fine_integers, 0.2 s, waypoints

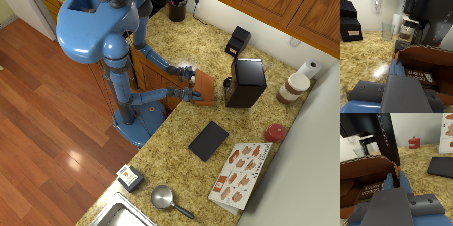R 538 -40 104, 98 13 -16, 12 -99 -4, 22. L 507 156 106, 97 18 -15, 18 -98 3, 2. Base. Camera 476 -874 1458, -8 44 -90, 97 22 2
53750,-4038,10397,-23030,-985,-19629,2172,50673,15564,10649,-22996,-2482,-19817,174,0,0,0

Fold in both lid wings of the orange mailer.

51431,-4452,10765,-23081,-976,-19593,2172,50715,15707,10396,-23122,-2553,-19688,0,-1,2,-3
